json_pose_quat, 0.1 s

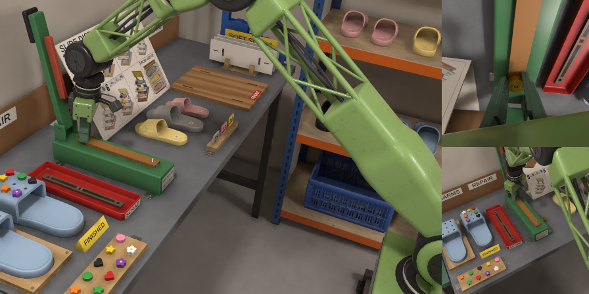R 985 -52 70, 8 4 -100, -39 92 0, 24. Camera 258 909 834, 28 -79 -54, -92 -39 10
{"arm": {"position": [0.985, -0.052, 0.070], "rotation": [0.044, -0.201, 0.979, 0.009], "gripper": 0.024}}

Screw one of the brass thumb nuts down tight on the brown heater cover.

{"arm": {"position": [0.985, -0.051, 0.070], "rotation": [0.045, -0.037, 0.998, 0.002], "gripper": 0.014}}
